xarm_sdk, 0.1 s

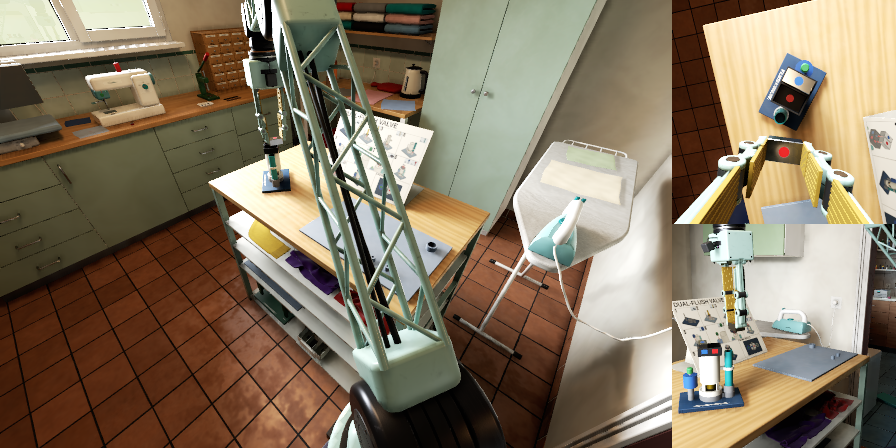R 874 -442 248, -4 4 -100, -33 -94 -2, 47. Camera 37 147 642, 52 -57 -64, -74 -67 0
arm.set_servo_cartesian([874.4, -441.9, 248.3, -178.7, 3.1, -19.2])
arm.set_gripper_position(228)

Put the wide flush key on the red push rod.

arm.set_servo_cartesian([912.7, -454.6, 247.3, -179.5, 1.2, -28.8])
arm.set_gripper_position(181)
